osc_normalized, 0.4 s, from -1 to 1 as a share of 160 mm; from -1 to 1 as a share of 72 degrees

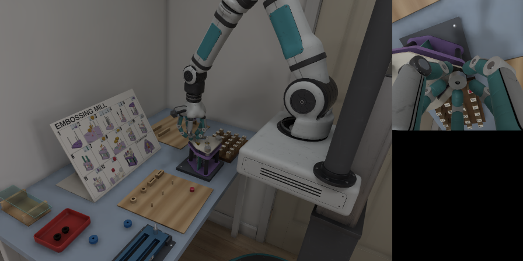R 477 -46 145, 0 0 -100, 39 -92 0, 34, tips 0 -25 147, 24 -8 146, 15 21 146, -15 20 147, -24 -8 147. Base. Camera -65 792 686, 47 -75 -46, -83 -55 5

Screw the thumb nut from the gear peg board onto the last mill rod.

[-0.002, -0.001, -0.001, 0.003, 0.005, 0.634, 0.57, 0.000, 0.000, 0.000, 0.000, 0.000, 0.000, 0.000, 0.000, 0.000, 0.000, 0.000, 0.000, 0.000, 0.000, 0.000, 0.000, 0.000, 0.000]
